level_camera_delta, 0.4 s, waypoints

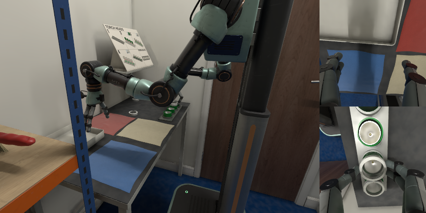R 115 399 1199, 0 100 0, -94 0 35, 54, tips 0 -36 145, 12 35 147, -12 35 147. L -273 341 716, 0 100 0, 32 0 95, 126, tips 0 75 145, 12 -74 147, -12 -74 147. Base. Camera 1216, 1 34 94, 100 -3 0

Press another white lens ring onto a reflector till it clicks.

R500509500500500500485t500508499i500495499m500494499 L500500500500500500500
